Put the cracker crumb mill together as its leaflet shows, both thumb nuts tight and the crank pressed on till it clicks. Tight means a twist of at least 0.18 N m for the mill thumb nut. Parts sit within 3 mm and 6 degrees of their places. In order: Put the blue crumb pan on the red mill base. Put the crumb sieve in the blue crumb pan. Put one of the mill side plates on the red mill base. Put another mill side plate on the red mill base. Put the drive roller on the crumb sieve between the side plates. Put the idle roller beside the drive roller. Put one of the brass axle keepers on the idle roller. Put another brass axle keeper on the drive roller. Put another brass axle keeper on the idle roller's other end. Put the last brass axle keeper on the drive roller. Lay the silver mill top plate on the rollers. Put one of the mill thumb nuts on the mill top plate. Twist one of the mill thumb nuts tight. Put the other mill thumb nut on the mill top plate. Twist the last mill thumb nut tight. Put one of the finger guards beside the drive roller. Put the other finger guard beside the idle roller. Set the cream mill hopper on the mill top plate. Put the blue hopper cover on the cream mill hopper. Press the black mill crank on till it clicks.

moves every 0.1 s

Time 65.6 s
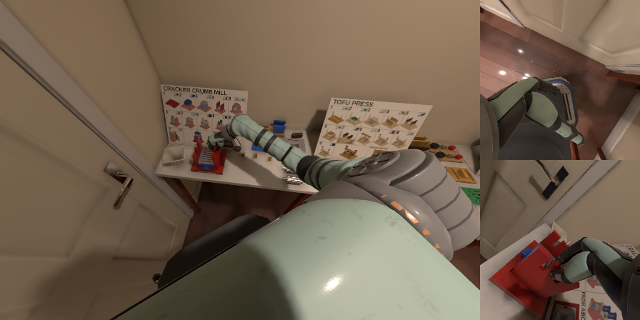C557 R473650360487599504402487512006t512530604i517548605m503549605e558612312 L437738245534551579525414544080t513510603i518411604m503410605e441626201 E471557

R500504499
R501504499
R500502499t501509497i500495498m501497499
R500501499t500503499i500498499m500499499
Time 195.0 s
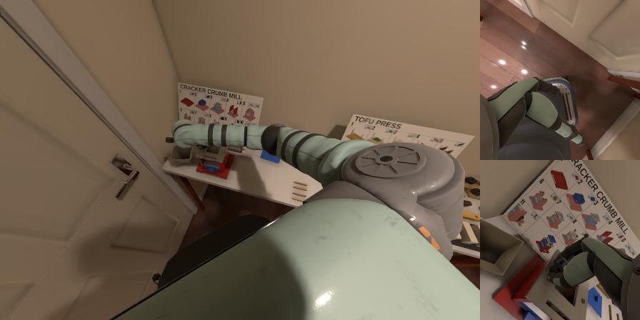C557 R460644361499600498532502595017t513523604i517552604m503554605e529594327 L437738245534551579525414545080t513510603i518411604m503410605e441626200 E471557

R501498498501533499500t501504499i500498499m500498499
R501498497501513499500t500499500i500501500m500501500
Rt500498500m500501500
R502498498501498500500t500497500i500501500m500501500
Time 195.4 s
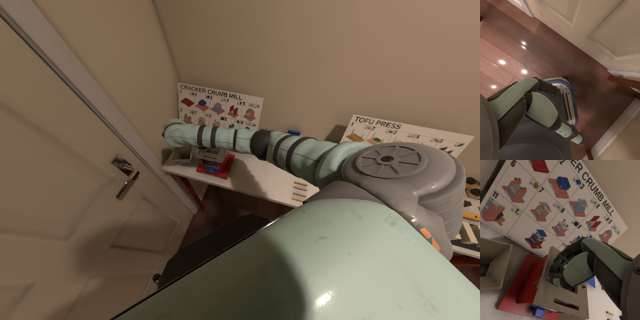C557 R460644360499600499551501586021t513522604i518555605m503556606e521594322 L437738245534551579525414544080t513510603i518411604m503410605e441626200 E471557

R501498499501482500500t500497500i500501500m500501500
R500499499500464500500t500497500i499502500m500502500e532493520
R501499499500455500500
R502499499500452500500t500499500
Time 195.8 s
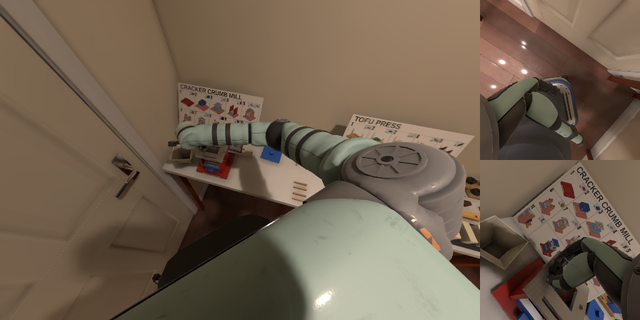C557 R460644361500600500508500600026t513519604i517558605m503558606e533591330 L437738245534551579525414544080t513510603i518411604m503410605e441626200 E471557

R501499498499452500500
R501498498499453500500m500502499e533479517
R501498499499453501500i501501500
R501498499499452501500i501502500
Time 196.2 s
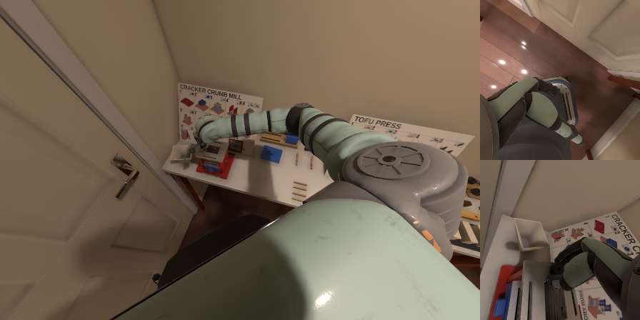C557 R460644360501600500433501574027t513519604i517558605m503560605e546583337 L437738245534551579525414544080t513510603i518411604m503410605e441626200 E471557

R502498498499452500500m500501500
R502498499499453500500
R501497500499455501500
R500496502499457501500
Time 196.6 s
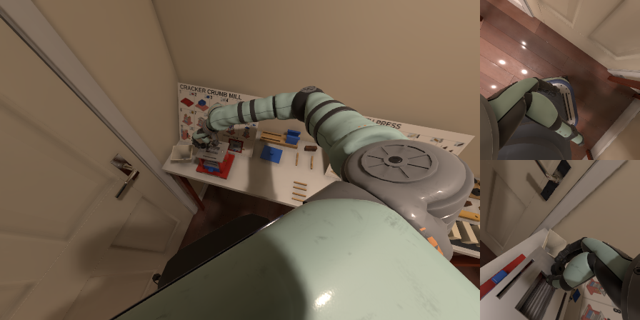C557 R460644360502600500401502513028t513519604i518559605m503560605e549574341 L437738245534551579525414544080t513510603i518411604m503410605e441626200 E471557

R500497502499456501500i500501500
R500497499499454501500m500499500
R500497498499453501500t500503500i500497500m500495500
R500498499500453501500
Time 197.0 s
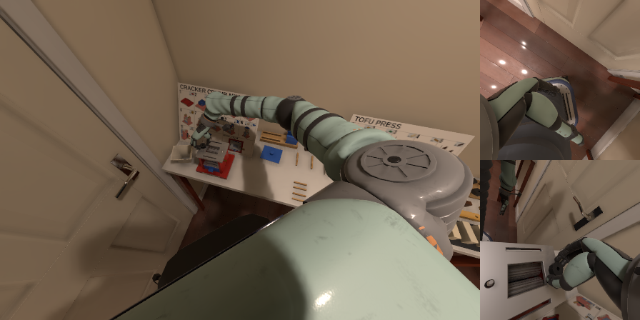C557 R460644360500600500416500446025t513520604i518559605m503558605e538579338 L437738245534551579525414545080t513510603i518411604m503410605e441626200 E471557

R500498498500467500500m500495500
R500498498500487499500t500503500i500497500m500495500
Rt500498500i500497500m500495500
Ri500496500m501500500
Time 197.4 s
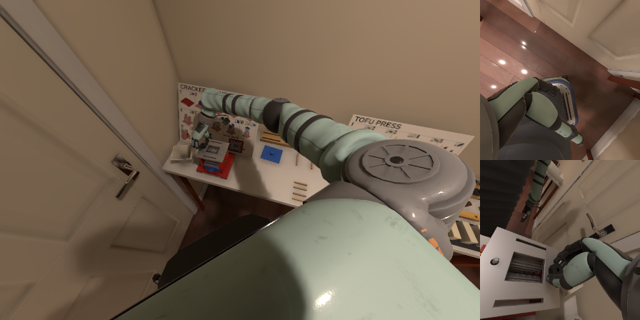C557 R461644360500600500429500429021t513521604i518555605m503554605e529579335 L437738245534551579525414544080t513510603i518411604m503410605e441626200 E471557

Rm500501500
Ri500496501
R500499500501516500500t500500501
R500499500501539500500t500504500i500498499m500498499
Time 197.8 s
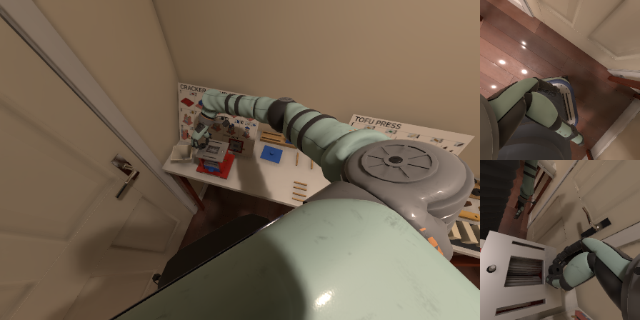C557 R460644360501600501417501444022t513519604i518552606m503555606e533579336 L437738245534551579525414544080t513510603i518411604m503410605e441626200 E471557

R502499500500550500500t500510498i499495497m500496498e547491511
R503499500500550500500t501516496i499492496m500494498
R502499500500547501500i499491497
R500499498500543502500i499490497m501493498e513491504
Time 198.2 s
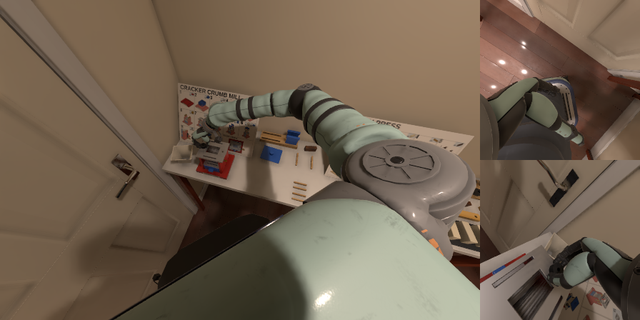C557 R460645360502600500400502506017t513523604i518552605m503554605e546572341 L437738245534551579525414544080t513510603i518411604m503410605e441626201 E471557

R500499498500540501500m501492498e513518494
R500499499500544501500
R500499500501551501500t502514496i500491497
R500499500501554501500
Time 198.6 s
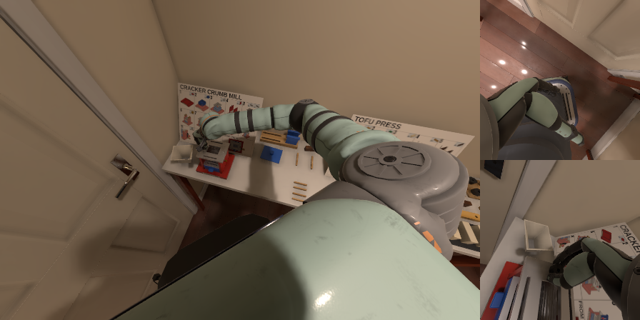C557 R460644360500600498434501575017t513522604i518551605m503553606e548581338 L437738245534551579525414544080t513510603i518411604m503410605e441626200 E471557

R500499499501554500500
R500499499501554499500
R500499499501554499500
R500498498501554500500
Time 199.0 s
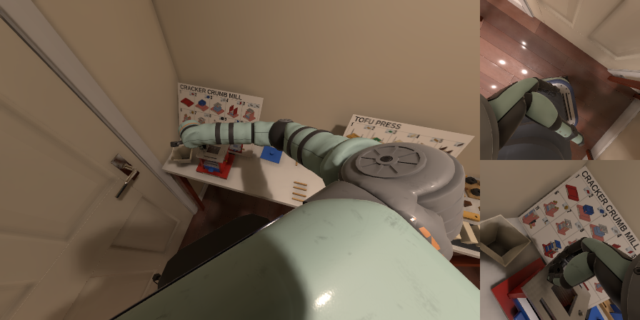C557 R460644361499600498500502600017t513522604i518551605m503554606e535592330 L437738245534551579525414545080t513510603i518411604m503410605e441626200 E471557

R500499498501553499500e452507477
R501499497501535499500
R501498496501514499500
hold
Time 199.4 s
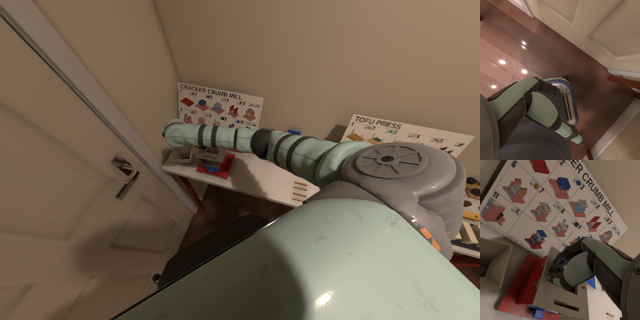C557 R460644361500600500551501586017t513523604i518551605m503554606e522594323 L438738245534551579525414545080t513510603i518411604m503410605e441626200 E471557

hold
R501499498t501511497i499492497m500493497
Rt500505499i500497499m500497499
Rt500499500i500501500m500501500
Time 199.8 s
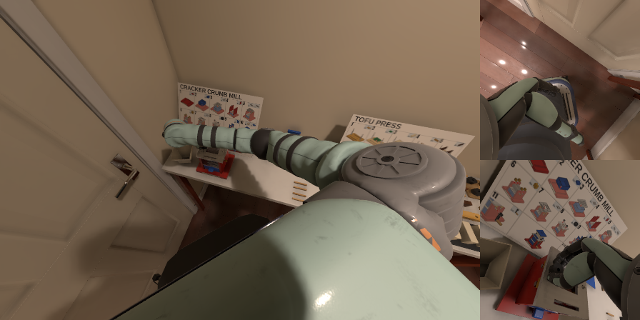C557 R460644361500600500551500586018t513523604i518552605m503554606e521594323 L437738245534551579525414544080t513510603i518411604m503410605e441626200 E471557

R500499498500497500500i500501500
R500499498500480500500t500498500i500501500m500501500
R500499498500462500500t500497500i500501500m500502500e534492520
R502499498499455500500t500496500i500502500m500504500
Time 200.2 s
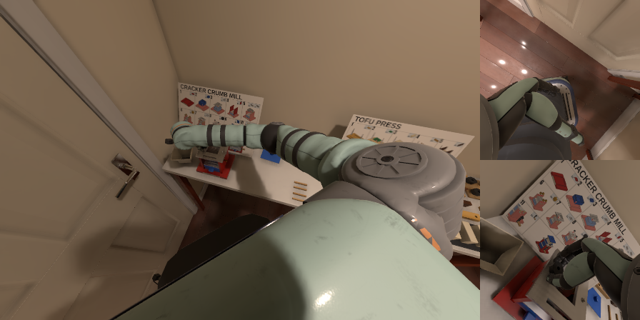C557 R460644360500600500514500599023t513520604i519556606m503557606e529592327 L437738245534551579525414544080t513510603i518411604m503410605e441626200 E471557

R502498499499453500500t500498500i500502499
R501499499499453501500
R501499498499453501500e533480516
R501498498499453500500i500502500m500501499
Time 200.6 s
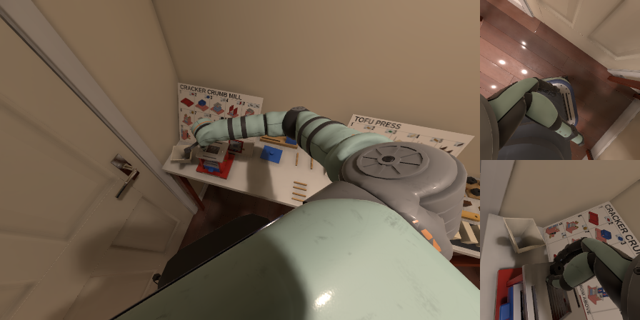C557 R460645360501600500453500588027t513519604i519557605m503560606e544586335 L437738245534551579525414544080t513510603i518411604m503410605e441626201 E471557

R501497499499452500500
R501498499499452501500
R501498500499453501500i499501501
R502498501499455501500
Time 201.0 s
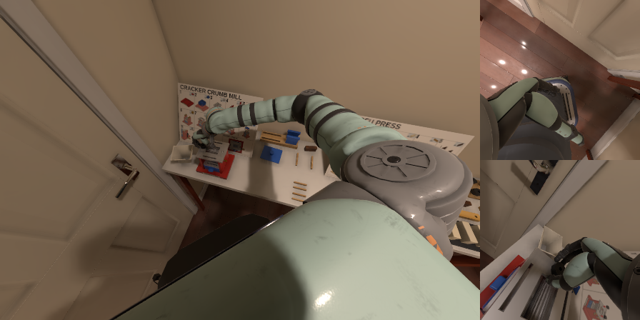C557 R460645359502600500404502526029t513519604i518560605m503561605e549575340 L437738245534551579525414544080t513510603i518411604m503410605e441626201 E471557

R501497502499457501500
R499496501499457501500
R499497499499454501500i500498500m500498500
R500497499500453501500t499504501m500495500
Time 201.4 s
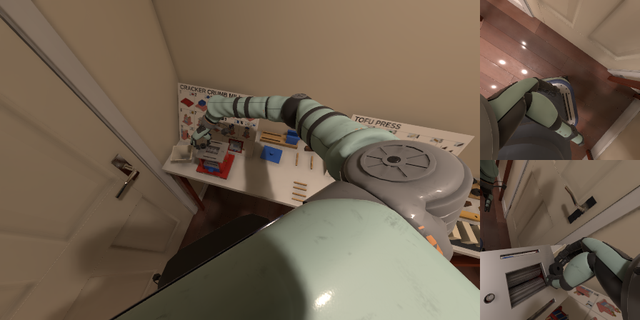C557 R460645360501600500408501460028t513519604i518559606m503560605e542578339 L437738245534551579525414545080t513510603i518411604m503410605e441626201 E471557

R501498499500454500500
R500498498500469500500t500504500m500495500
Rt500505500m500495500
R501498499500498499500t500501500m500495500
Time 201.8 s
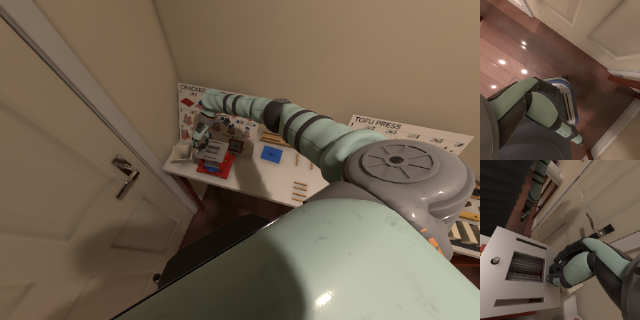C557 R461644360500600500429500430022t513521605i518558606m503554606e530579335 L437739245534551579525414544080t513510603i518411604m503410605e441626201 E471557

Rt500502500i500498500m500499500
Rt501509498i500494499m501498499
R501499499501502499500t501515496i500490498m501496498
R500499499501519499500t501511497i500494498m500497498
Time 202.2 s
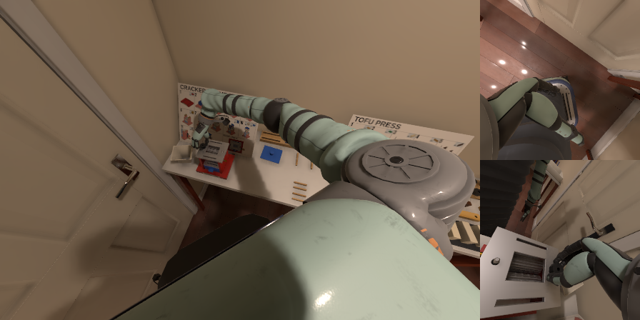C557 R460644360501600500425501434018t513523605i518553605m504554606e529579335 L437738245534551579525414545080t513510603i518411604m503410605e441626201 E471557

R500499499500540500500t500511497m500496498
R501499499500549500500t501512496i499495498m500495498e545491511
R502499500501550500500t501513496i499494498m500494498
R501499500500547501500t502514496i499493498m500493498
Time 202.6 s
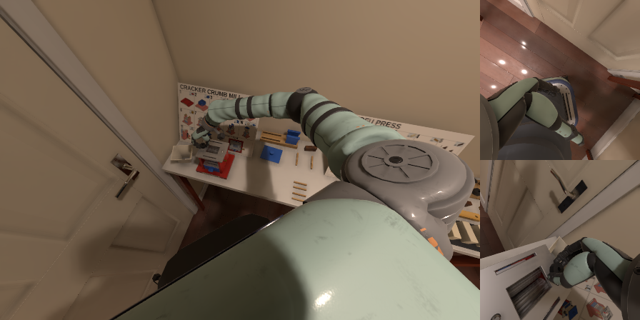C557 R460644360503600501400503499018t513524604i518554605m503555605e545574341 L437738245534551579525414544080t513510603i518411604m503410605e440626200 E471557

R500499498499542502500t502515496i500492498e512492503
R500499498500540501500e512518494
R500499499500545500500t502514496m501493497
R500498500501552501500
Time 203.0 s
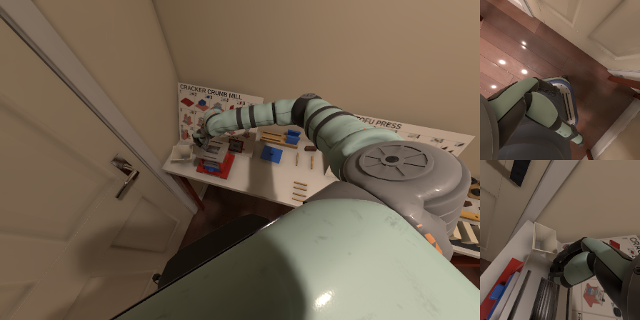C557 R460644360501600498421502561017t512525604i518553605m503555605e549578339 L437738245534551579525414545080t513510603i518411604m503410605e441626200 E471557

R500498500502555501500
R500499500502554500500
R500499500501554500500
R500498500501554500500
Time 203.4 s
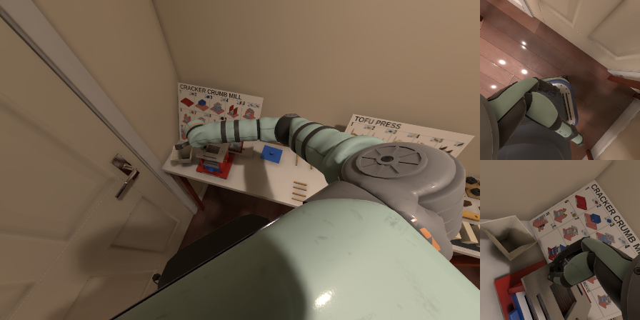C557 R460644360499600498492501600017t513524604i518553605m503555605e539589332 L437738245534551579525414544080t513510603i518411604m503410605e441626200 E471557

R501498500501554499500
R501498499501552499500t502511497i499494498m500494498e452509475
R501498498501534499500t500504499i500498499m500498499
R501498498501513499500t500499500i500501500m500501500
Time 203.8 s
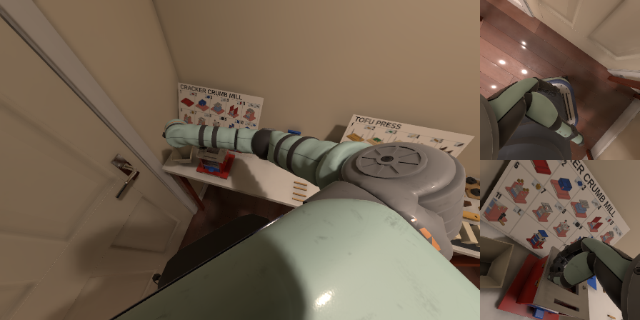C557 R460644361499600499550501587018t513524604i518554605m503556605e522594323 L438738245534551579525414544080t513510603i518411604m503410605e441626200 E471557

Ri500501500m500501500
R502498499500498499500t500498500i500501500m500501500
R501498499500482500500t500497500i500502500m500502500
R501499499500464500500t500496500i500503500m500503500
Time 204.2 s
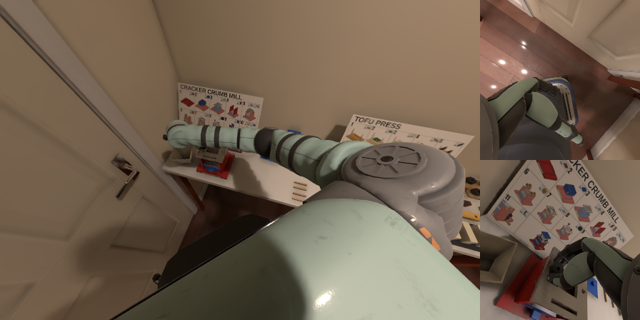C557 R460644361500600500541501591022t513522604i519556605m503558606e524594324 L437738245534551579525414544080t513510603i518411604m503410605e441626200 E471557

R502499499500455500500i500503500
R502499499500453500500e540484523
R501499499500452500500
R501498499499452501500
